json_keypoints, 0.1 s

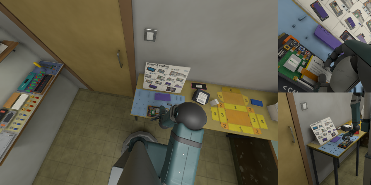R 90 458 23, 0 7 -100, 10 99 7, 10, tips 17 30 106, 18 65 108, 6 43 74. Base. Head 100 66. Camera -71 232 908, -7 40 -91, 98 18 0
{"arm": {"points": [89.2, 449.4, 143.1, 88.2, 443.5, 22.4, 91.2, 472.9, 24.6], "thumb": [17.0, 29.6, 106.0], "index": [17.6, 65.0, 107.9], "middle": [6.4, 43.4, 74.0]}, "base": [0.0, 0.0, 0.000], "head": [1.752, 1.151]}

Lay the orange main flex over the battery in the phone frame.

{"arm": {"points": [88.8, 452.3, 148.7, 88.1, 446.0, 27.9, 91.3, 476.1, 30.2], "thumb": [17.4, 28.3, 106.3], "index": [17.7, 64.4, 108.1], "middle": [6.4, 43.4, 74.2]}, "base": [-0.2, 0.0, 0.000], "head": [1.749, 1.150]}
